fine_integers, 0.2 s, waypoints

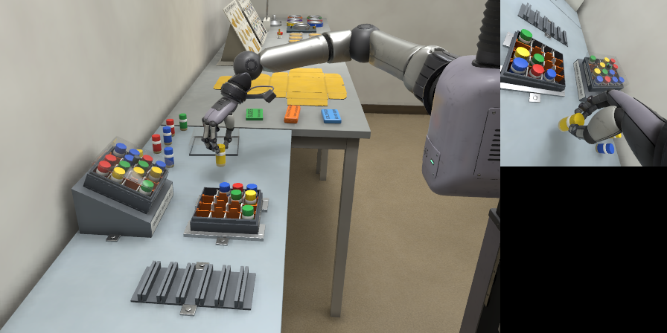R 534 -251 98, 0 -1 -100, 72 70 0, 16, tips 13 24 104, 20 52 106, 5 53 105, -9 34 49. Base. Camera 367 752 533, 8 -90 -43, -100 -9 0
53443,-25146,9821,12182,28919,-99,1627,1270,2366,10438,2001,5218,10571,520,5289,10529,-876,3440,4875,0,0,0

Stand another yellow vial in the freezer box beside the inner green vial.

50154,-14797,12160,12163,28929,43,140,1453,3915,9971,1904,4402,10295,496,4608,10246,-875,3490,4771,-7,-28,-2
